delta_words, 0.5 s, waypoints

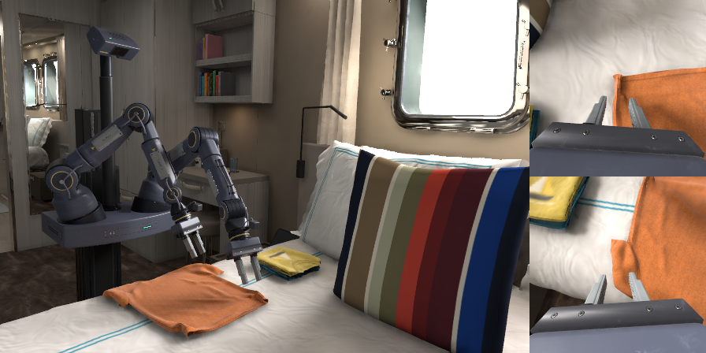R -223 490 1350, 45 87 -22, -43 0 -90, 40. L -24 495 1149, 32 84 -44, -81 0 -59, 40. Base. Camera 548, 1 15 99, 100 -3 0

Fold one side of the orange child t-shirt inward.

R right 2 down 45 tipaway 0 L right 2 down 40 near 4 B500500500
